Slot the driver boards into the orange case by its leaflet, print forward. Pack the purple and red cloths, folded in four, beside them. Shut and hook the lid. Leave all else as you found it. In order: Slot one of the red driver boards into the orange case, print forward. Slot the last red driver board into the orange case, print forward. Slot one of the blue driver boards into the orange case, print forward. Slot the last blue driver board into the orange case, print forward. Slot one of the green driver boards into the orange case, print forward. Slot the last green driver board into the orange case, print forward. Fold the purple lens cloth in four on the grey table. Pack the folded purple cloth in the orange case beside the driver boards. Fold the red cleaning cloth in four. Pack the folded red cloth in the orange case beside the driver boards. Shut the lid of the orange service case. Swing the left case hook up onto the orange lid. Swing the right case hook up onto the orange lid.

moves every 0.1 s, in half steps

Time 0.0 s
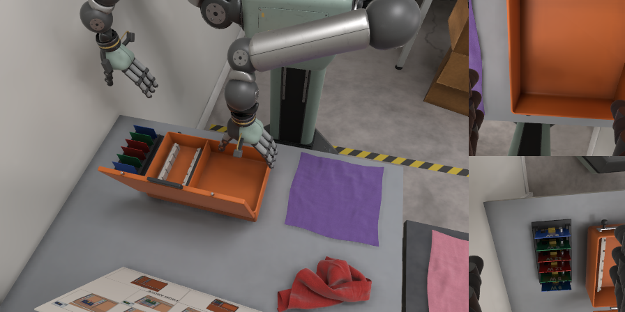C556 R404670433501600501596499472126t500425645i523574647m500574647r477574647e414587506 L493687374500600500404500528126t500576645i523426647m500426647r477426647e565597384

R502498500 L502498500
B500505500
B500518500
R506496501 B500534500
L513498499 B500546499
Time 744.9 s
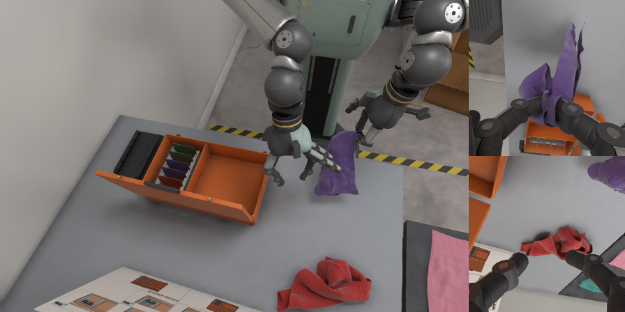C556 R519666343511595469597498526037t500472645i523603629m500526646r477603629e483591435 L561660364473596506480500402000t500510643i523413642m500494644r477423645e644587405

R486514524483468492500 L501494496
R490516526483468492500 L501494494
R491520529483468492500 L499494494500502500500
R493522529483468492500 L499494496
R494524527483468492500 L499494496
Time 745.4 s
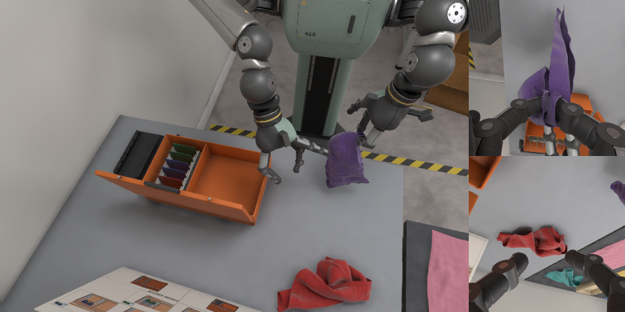C556 R517671349528588461584497554037t500472645i523603629m500526646r477603629e462595444 L561658362473596506479500402000t500510643i523413642m500494644r477423645e643586405

R498524528483468492500 L501492496
R500524529483468492500 L501492496
R502522527484468490500 L501494496500502500500
R502524527485468486500e456536523 L501494494
R504524528488470483500 L499494494
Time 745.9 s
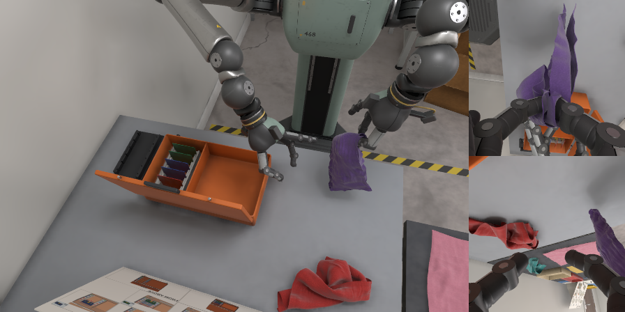C556 R518678356549578460564499576037t500472645i523603629m500526646r477603629e448603451 L561657360473596506479500402000t500510643i523413642m500494644r477423645e642586405

R506526528490470483500 L499494494
R507526530490470483500 L501496494498502500500
R509528531490470481500 L501496494
R511528531490472481500 L499494496
R512526529490474483500 L499496496500502500500
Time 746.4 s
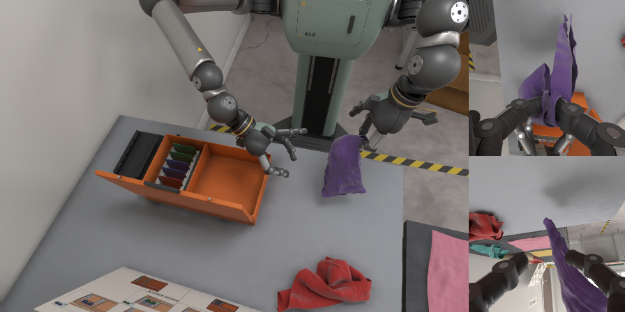C556 R521685364571564470541498591037t500472645i523603629m500526646r477603629e439616455 L561656358474596506477500403000t500510643i523413642m500494644r477423645e640585405

R510522527491476488500 L501498496
R510518521494482490500 L501498496
R507512514496488493500
R504506509497492495500
L501498502
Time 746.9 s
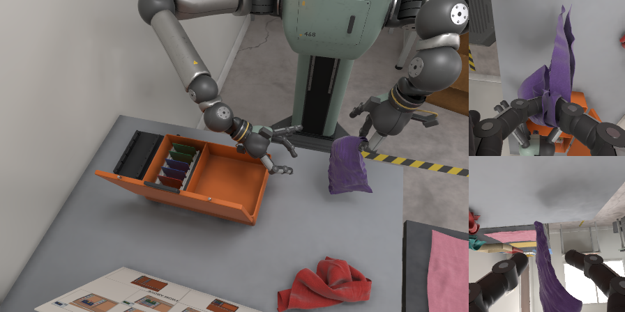C556 R523689368579557477528500596037t500472645i523603629m500526646r477603629e436622455 L561656357474596506477500403000t500510643i523413641m500494644r477423645e639585404

R501500502
hold
hold
hold
L501498502
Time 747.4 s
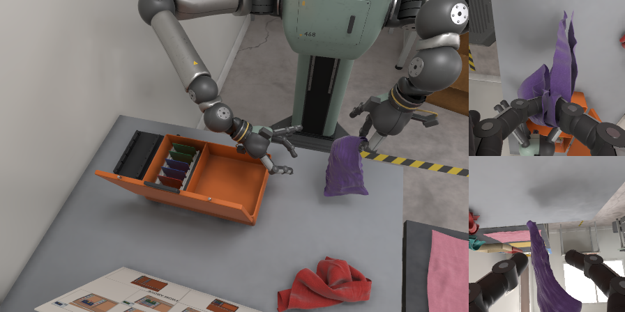C556 R523689368579557477528500596037t500472645i523603629m500526646r477603629e436622455 L561656357474596506477500403000t500510643i523413641m500494644r477423645e639585404

R504498501 L503498503
hold
hold
hold
hold
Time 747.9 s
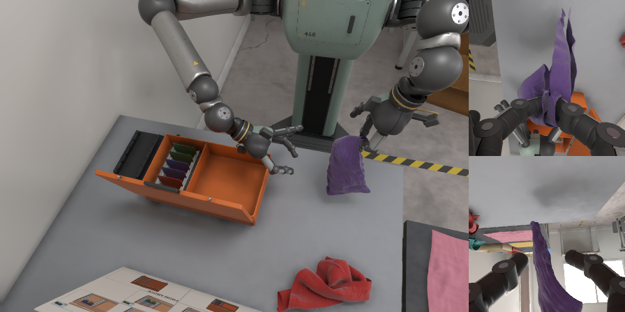C556 R523689368579557477528500596037t500472645i523603629m500526646r477603629e436622455 L561656357474596506477500403000t500510643i523413641m500494644r477423645e639585405

hold
hold
hold
hold
hold
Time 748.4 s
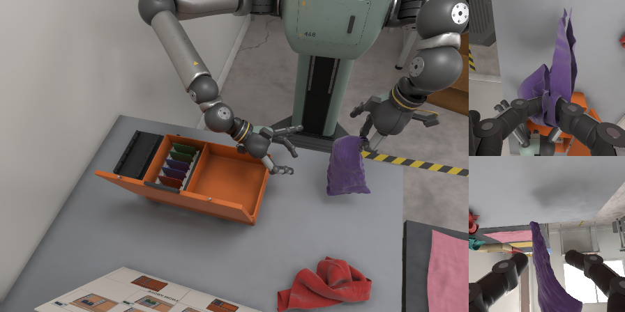C556 R523689368579557477528500596037t500472645i523603629m500526646r477603629e436622455 L561656357474596506477500403000t500510643i523413641m500494644r477423645e639585404

hold
hold
hold
hold
hold
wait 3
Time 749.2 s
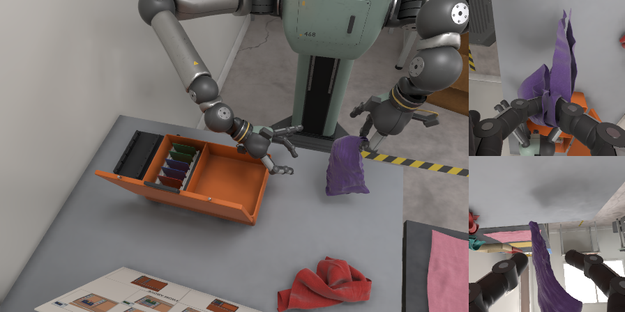C556 R523689368579557477528500596037t500472645i523603629m500526646r477603629e436622455 L561656357474596506477500403000t500510643i523413641m500494644r477423645e639585404

hold
L501498502500498500500
R501498502 L501498502502494500500
R503496503500502500500 L501500502502490499500
L501500502503486497500
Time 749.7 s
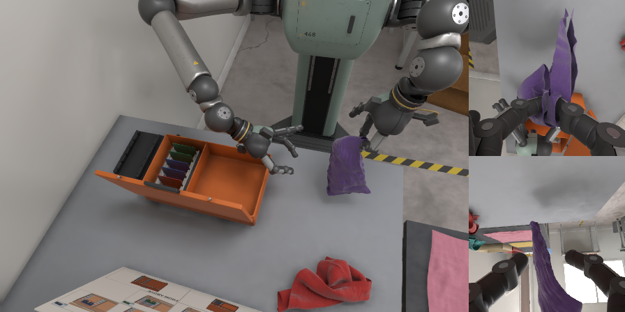C556 R523689368579557476529500596037t500472645i523603629m500526646r477603629e436622455 L561656357474596506481501402000t500510643i523413641m500494644r477423645e639585404

R503496503500502500500 L501500504503484497500
R505498505500502500500 L501500504503482497500
R505496505500502500500 L501500504505478495500
R505496505500504500500 L501500502505474495500
R505496505 L501502502505470495500
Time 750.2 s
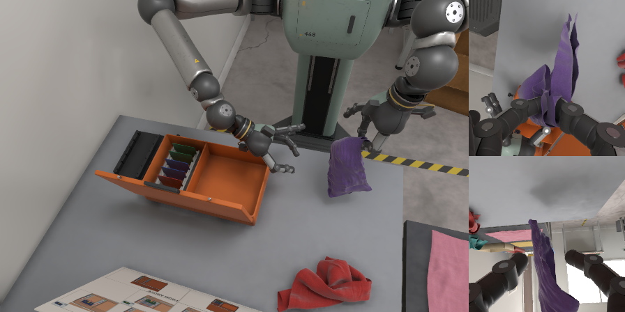C556 R524688369578557474531500595037t500472645i523603629m500526646r477603629e436622456 L561656357477597505500506400000t500510643i523413641m500494644r477423645e638586404

R507496506498504500500 L501502504506468493500
R509496506498504500500 L501500504506466493500
R506496508500504500500 L499500504506464491500
R506494508500504498500 L500500502508464492500e478498497
R507494506500504498500 L500500502508464494500
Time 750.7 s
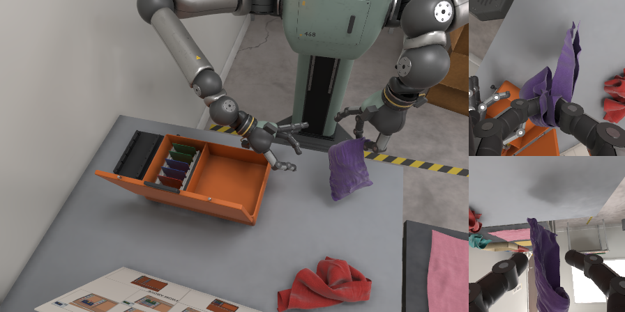C556 R525688370577557471535500594037t500472645i523603629m500526646r477603629e435622457 L561657358481598505532511406000t500510643i523413641m500494644r477423645e635586402

R507496506500504500500 L501502504506464493500
R507496506500504500500 L503502505505464495500
R507496506500504500500 L503502503503464497500e496498501
R507496506500504500500 L503502503501462496500e496490507
R507494506498506500500 L501500504501462496500
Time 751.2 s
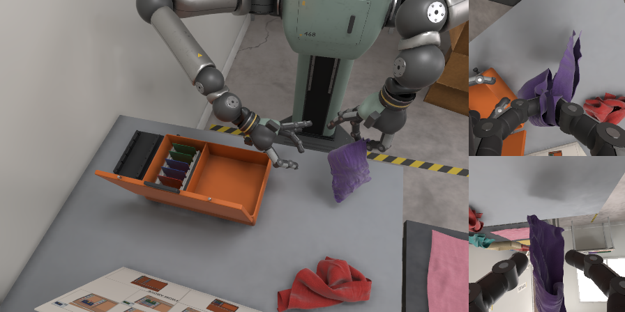C556 R527687371576556469538500592037t500472645i523603629m500526646r477603629e434622458 L562658358485599503563512423000t500510643i523413641m500494644r477423645e633585403

R505496505 L501500504502462499500
R507496506500504500500 L501502502502464499500
R507496506500504500500 L501502502501464496500e492500500
R507496506500504500500 L501500504501464496500e489488510
R504496507500504498500 L501500504503464497500
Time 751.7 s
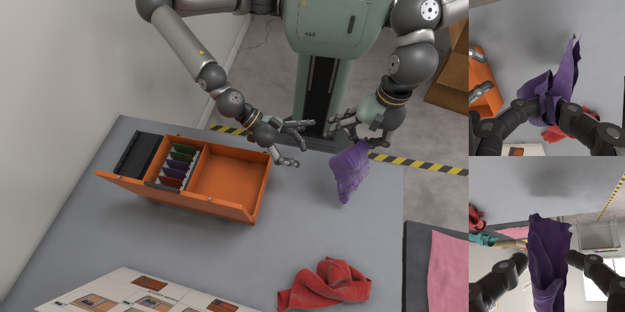C556 R528686372575556465542500591037t500472645i523603629m500526646r477603629e433622460 L561658358487599499586511450000t500510643i523413641m500494644r477423645e633585403

R504494507500504498500 L501500502502462499500
R505496503500504500500 L501502502502462499500
R507496504498504500500 L501502502500464498500e489496502
L501500502500478498500
R501496504500502500500
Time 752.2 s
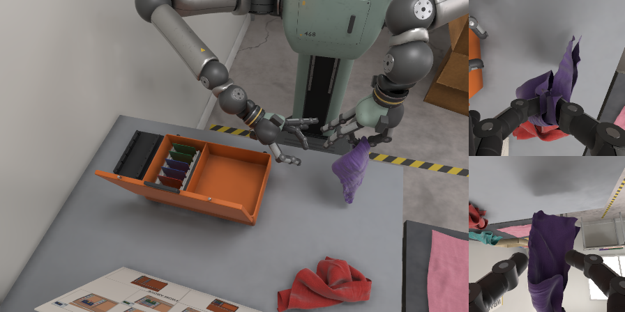C556 R529686373575555462545500589037t500472645i523603629m500526646r477603629e433622461 L561659358489599497597510479000t500510643i523413641m500494644r477423645e632584403

hold
R502498500
hold
hold
L501498502500498500500
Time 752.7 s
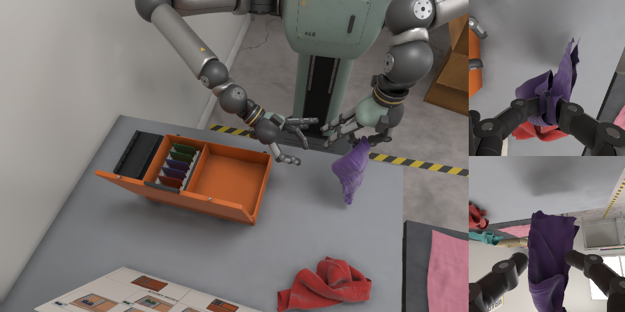C556 R529685373574555462546500589037t500472645i523603629m500526646r477603629e433622461 L561659358489599498597510479000t500510643i523413641m500494644r477423645e632584403

R503498503 L501498502500484500500
R507496506500504500500 L501500502500470498500
R507496506e502494500 L501502502502464499500e485492505
R507496506498504500500e502496499 L500502502502462499500
R507496506498504500500e500498500 L500500502502462499500
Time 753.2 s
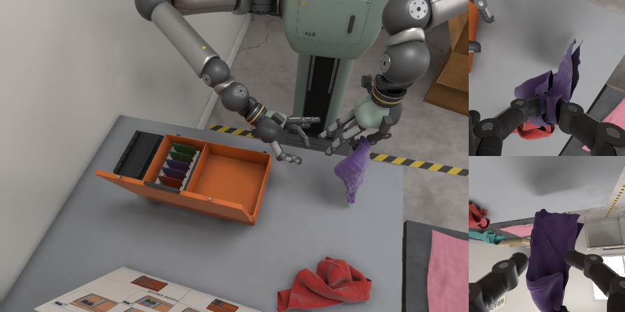C556 R530685374573555460548500588037t500472645i523603629m500526646r477603629e433621461 L561659358491600496600509504000t500510643i523413641m500494644r477423645e630583404

R507496506500504500500 L500500502502462499500
R505496505500504498500 L501500502502462499500e485496503
R507496506500504498500 L501500502500462498500e481488510
R507496506500506500500 L499498504501464496500
R507494506 L499500504502464499500
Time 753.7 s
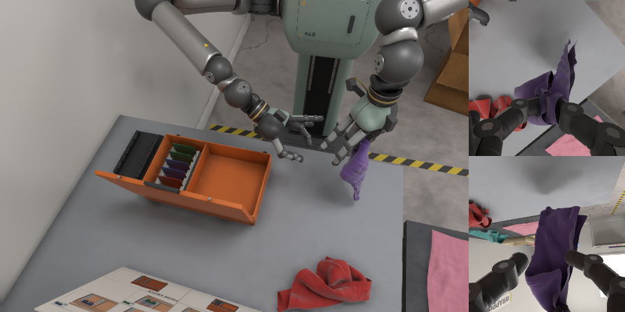C556 R532684375572554457552500586037t500472645i523603629m500526646r477603629e433621462 L561659358495600496592506539000t500510643i523413641m500494644r477423645e627582405

R505496505498504500500 L501502502502464499500
R505496503498504500500 L502500500502462499500e483494502
R507496506500504500500 L500498502502462499500e481488510
R507494506500504500500 L499498504502462499500
R507494506500504498500 L501500502502462499500
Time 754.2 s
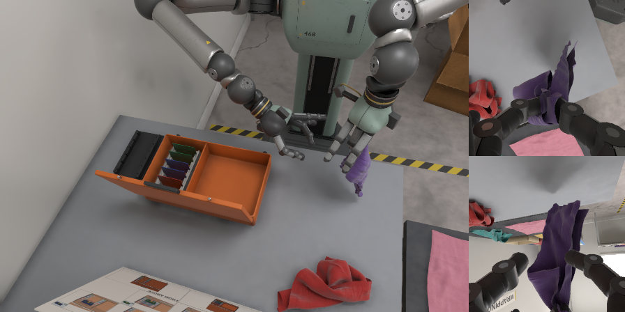C556 R533684376570554454555500584037t500472645i523603629m500526646r477603629e432621462 L561660359497600497573504568000t500510643i523413641m500494644r477423645e625582405

R505496503499504498500 L502500500502464499500
R505498503498504500500 L502500500502468499500e485498503
R505496505500504500500 L500500502502470499500e484490509
R505494505500504500500 L501498504500472498500
R505496505 L501498502500474498500
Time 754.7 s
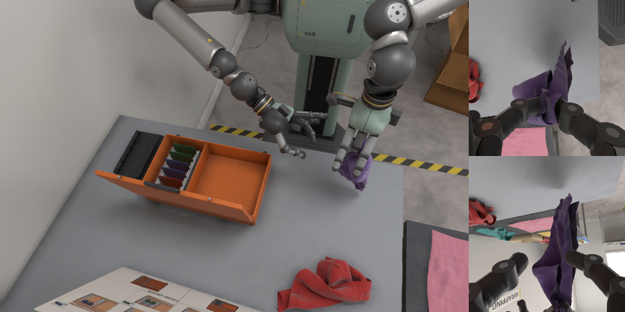C556 R534683376569553451558500582037t500472645i523603629m500526646r477603629e432621463 L560660359499600499549502587000t500510643i523413641m500494644r477423645e622581405

R505498503500502500500 L502500500502478500500
R504498501500502500500 L502500500502482500500
R503498503 L501500502500486500500
R503496503500502500500 L501498504500490500500
L501498502500492500500
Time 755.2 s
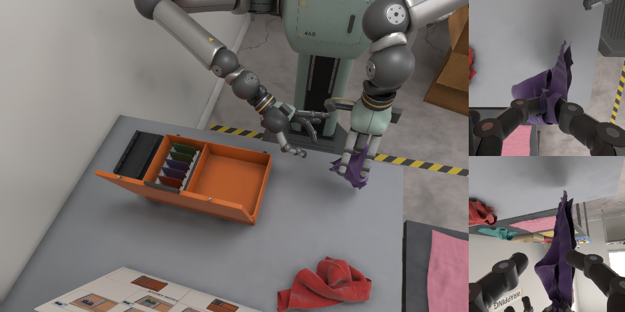C556 R535683377568553450559500581037t500472645i523603629m500526646r477603629e432621463 L560660359500600500534501594000t500510643i523413641m500494644r477423645e622582404

R501498502
L501500502500498500500
hold
hold
hold
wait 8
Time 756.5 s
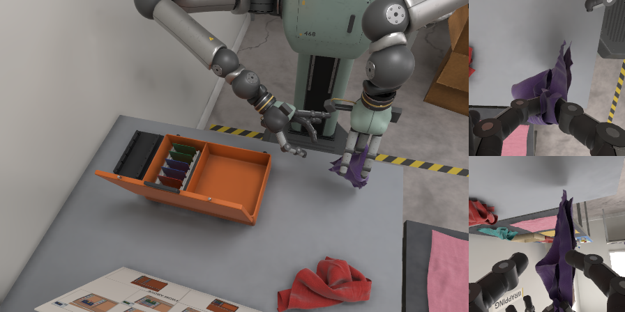C556 R535683377568553450560500580037t500472645i523603629m500526646r477603629e432621463 L560660359500600500532500595000t500510643i523413641m500494644r477423645e621582404

R506496501498502500500t500503500m500497500
R512494501498506500500t500507500m500493500
R521488499500510500500t500510500m500490500
R528484496500514500500t500505500m500495500
R534482496498516500500t500505500m500496500
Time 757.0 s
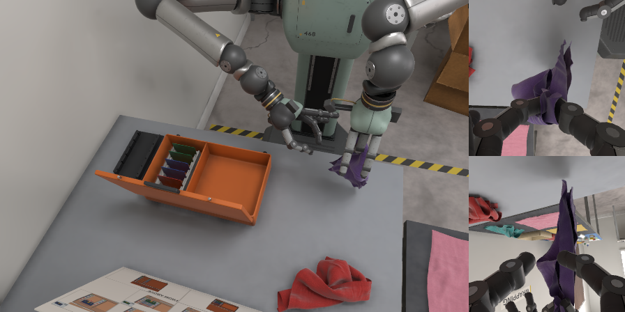C556 R539680376564552443566500575021t500479645i523603629m500518646r477603629e434619460 L560660359500600500532500595000t500510643i523413641m500494644r477423645e621582404

R536482496499518498500t500503499i500499501m500496499
R534482496500518498500t500509497i500496503m500487495r500497502e530472468
R534482496500518500500t500502500i500499500m500499500r500499500
R534484494498518500500t500504499i500499501m500494498r500499500
R533484491498518500500t500498502i500503498m500506503r500502498
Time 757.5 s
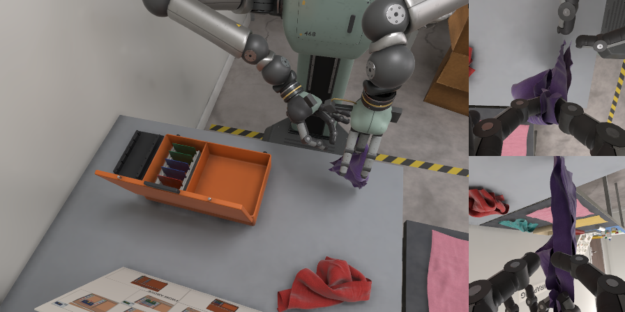C556 R548676373554551433578500562009t500485644i523601630m500511644r477601630e442612451 L560660359500600500532500595000t500510643i523413641m500494644r477423645e621582404

R529486488498518500500t500498501
R528486484498518500500m500505502r500501500
R527486482498516500500r500501500e551470467
R525486481498516500500
R517492488500512500500
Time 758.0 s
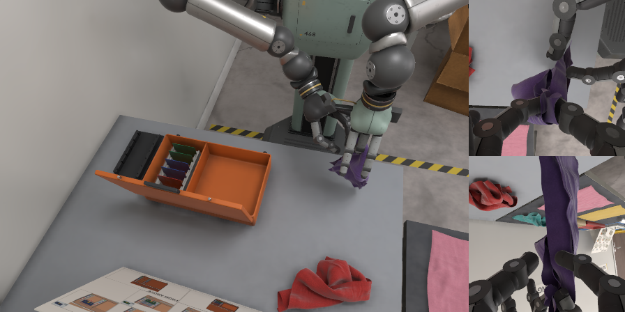C556 R554673368543550425587500550016t500483645i523603629m500516647r477603629e455604442 L560660359500600500532500595000t500510643i523413641m500494644r477423645e621583404

R512494494500506500500
R505496497 L500498502
hold
hold
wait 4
R500500500t500497500m500503500
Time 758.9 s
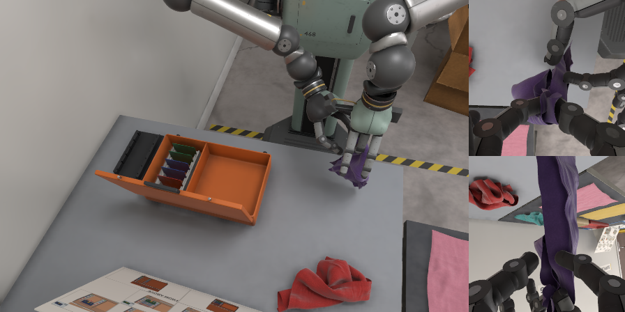C556 R555673367542550424588500548016t500483645i523603629m500516647r477603629e458603441 L560660358500600500532500595000t500510643i523413641m500494644r477423645e621583404

R501500496500502500500t500496500m500504500
R500504492
R503506488
R503506486
R503506486
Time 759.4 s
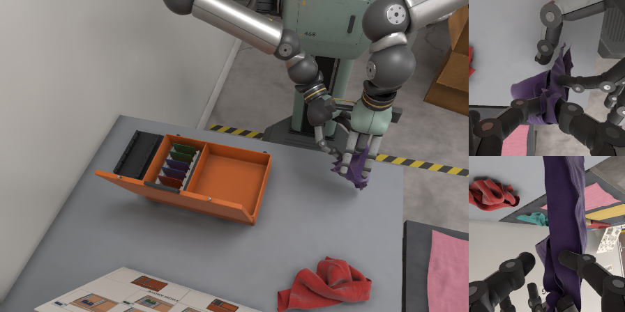C556 R555674365541550424588500547023t500479645i523603629m500520647r477603629e459604439 L560660358500600500532500595000t500510643i523413641m500494644r477423645e621583404

R505506489
R507506489
R509508488
R511508488
R512506491
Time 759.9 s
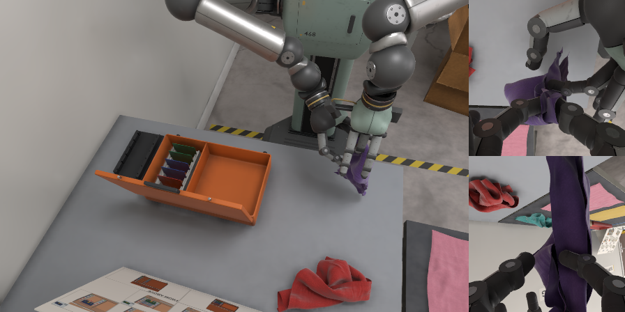C556 R557676361541550424588500548023t500479645i523603629m500520647r477603629e461607436 L560660358500600500532500595000t500510643i523413641m500494644r477423645e621583404

R512506493
R510506494e508504492
R505502497e505502495
R502500500e503502497
Re500502498
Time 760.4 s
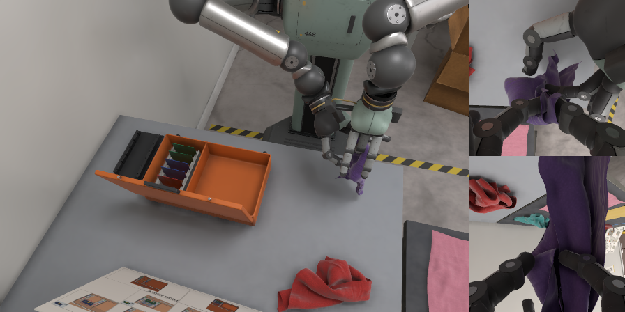C556 R559678359541550424588500548023t500479645i523603629m500520647r477603629e464607434 L561660358500600500532500595000t500510643i523413641m500494644r477423645e621582404

hold
hold
hold
hold
hold
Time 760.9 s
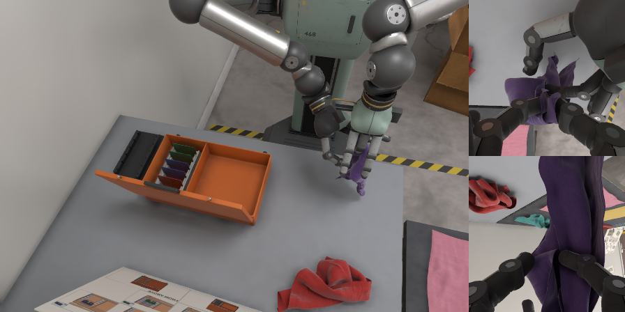C556 R559678359541550424588500548023t500479645i523603629m500520647r477603629e464607434 L560660358500600500532500595000t500510643i523413641m500494644r477423645e621583404

hold
hold
hold
R500496502t500499500m500501500 L501498502
R499496504 L504498501
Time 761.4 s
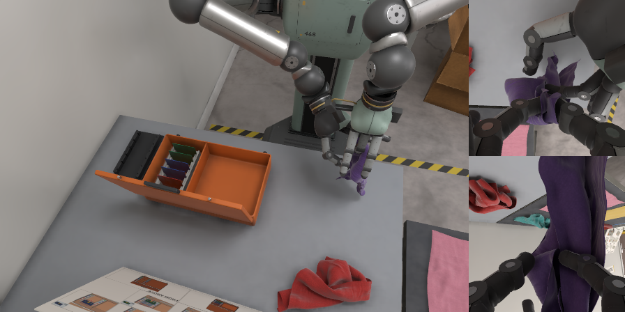C556 R559678359541550424588500547024t500479645i523603629m500520647r477603629e464607434 L561660358500600500532500595000t500510643i523413641m500494644r477423645e621583404

R498494508 L508498500
R497490512t500499500 L511496498
R496488516 L515496497
R494488517 L517496496
R494486519 L522498493e503496503
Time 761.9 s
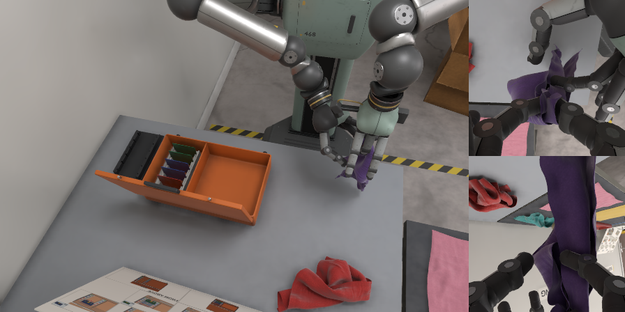C556 R558676362541550424588500547026t500477645i523603629m500521647r477603629e462606436 L564660357500600500532500595000t500510643i523413641m500494644r477423645e624583404

R492486519 L525498491
R489488520500498500500 L529498490
R487492520 L533498489
R486498517500494500500 L533500489
R482502514500490500500 L533500489
